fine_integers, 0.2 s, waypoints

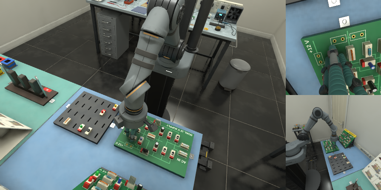R 531 69 834, 0 0 -100, -87 -50 0, 21. Base. Camera 843 193 1466, -65 -20 -73, -39 92 9
53148,6892,83379,-27193,15675,45,2076,0,0,0

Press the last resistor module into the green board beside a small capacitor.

53137,6887,83450,-27203,15700,36,3397,0,-10,0
